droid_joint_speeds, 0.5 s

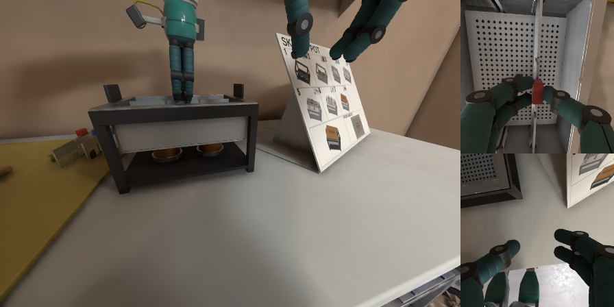R joints 114 75 -61 135 -77 94 -2, 375 -160 216, 20 0 -98, 0 -100 0, 40, tips 0 -29 145, 12 28 147, -12 28 147. L joints 120 35 -82 75 -85 92 71, 565 19 151, 9 11 -99, 99 10 10, 7, tips 0 13 145, 12 -12 146, -12 -12 147. Torso joints 415. Base. Camera 191 -17 178, 89 -17 -43, -19 -98 0

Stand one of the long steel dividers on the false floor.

[0.00, 0.00, 0.00, 0.00, 0.00, 0.00, 0.00, 0.68, 0.000, 0.000, 0.000, 0.000, 0.000, 0.000, 0.000, 0.000, 0.000, -0.04, -0.01, -0.02, 0.01, -0.03, -0.04, 0.01, 1.00, 0.000, 0.000, 0.000, 0.000, 0.000, 0.000, 0.000, 0.000, 0.000, 0.000, 0.000, 0.000, 0.000]
